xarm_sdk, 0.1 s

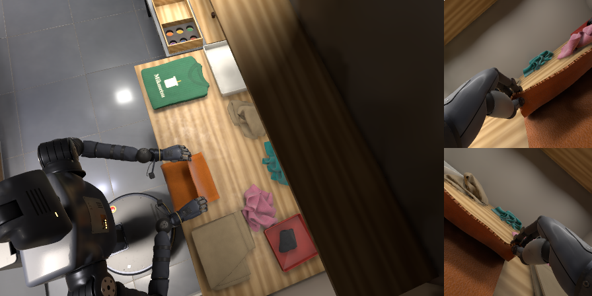R 478 -46 830, 63 10 -77, 76 13 64, 0, tips 17 47 122, 23 58 127, 4 52 125, -12 48 122, -28 55 108. L 488 181 831, 62 -17 -77, -74 20 -64, 0, tips 17 -47 121, 23 -57 126, 4 -53 124, -13 -50 122, -28 -51 109. Base. Camera 421 -193 2136, 18 26 -95, 92 -38 7
right.set_servo_cartesian([477.7, -46.5, 829.7, 140.4, 0.3, 99.3])
right.set_gripper_position(0)
right.move_thumb(17.2, 47.5, 122.1)
right.move_index(22.8, 58.4, 127.0)
right.move_middle(3.8, 52.5, 125.3)
right.move_ring(-12.3, 47.7, 122.0)
right.move_little(-27.7, 55.2, 108.5)
left.set_servo_cartesian([487.9, 181.2, 831.2, -140.3, -0.4, -105.0])
left.set_gripper_position(0)
left.move_thumb(17.2, -46.6, 121.2)
left.move_index(23.2, -57.2, 125.8)
left.move_middle(3.7, -52.9, 124.2)
left.move_ring(-12.8, -49.5, 122.0)
left.move_little(-27.8, -51.3, 108.8)
base.move(0.0, 0.0, 0.0)

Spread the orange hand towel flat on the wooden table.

right.set_servo_cartesian([465.4, -45.8, 811.7, 139.9, 0.1, 99.3])
right.move_thumb(16.7, 59.8, 116.8)
right.move_index(20.1, 42.6, 121.6)
right.move_middle(4.6, 47.4, 122.3)
right.move_little(-27.8, 55.2, 108.4)
left.set_servo_cartesian([476.0, 180.9, 813.1, -139.9, -0.4, -105.0])
left.move_thumb(21.0, -77.1, 101.9)
left.move_index(19.7, -32.7, 114.5)
left.move_middle(4.7, -44.1, 119.3)
left.move_little(-27.7, -51.2, 108.8)
base.move(-0.2, 0.0, 0.0)
